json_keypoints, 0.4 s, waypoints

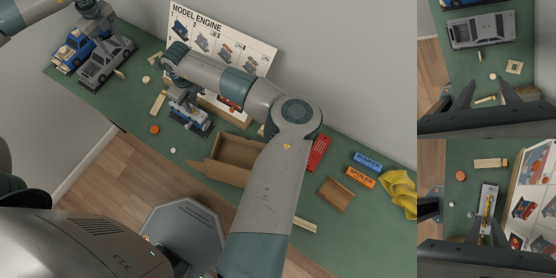R 558 140 981, 0 0 -100, 100 -6 0, 28. L 607 516 1042, 0 0 -100, 100 -8 0, 64. Base. Camera 270 -159 1698, 27 23 -94, 50 -86 -7
{"right": {"points": [558.2, 139.9, 1101.3, 533.9, 141.1, 981.3, 582.2, 138.2, 981.2]}, "left": {"points": [606.8, 516.9, 1161.6, 649.0, 513.1, 1041.7, 565.1, 519.5, 1041.5]}, "base": [0.0, 0.0, 0.000]}

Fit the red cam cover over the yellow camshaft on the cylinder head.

{"right": {"points": [580.9, -8.3, 1115.8, 538.7, -23.0, 996.0, 622.3, 5.6, 995.6]}, "left": {"points": [606.9, 515.4, 1162.2, 649.0, 512.0, 1042.2, 565.2, 518.4, 1042.1]}, "base": [0.0, -0.1, 0.000]}
